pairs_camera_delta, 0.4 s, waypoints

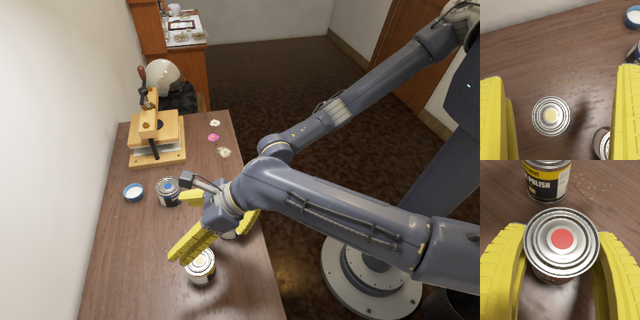R -32 175 717, -55 83 -3, -75 -48 46, 70. L -130 149 561, -74 47 49, -1 -73 69, 110. Camera 684, -1 -69 -72

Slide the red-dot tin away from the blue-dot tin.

R: position x=+2 y=+2 z=-1 rotation rx=-0.1 ry=+0.0 rz=-0.2 grip=-12 | L: position x=+0 y=+0 z=+0
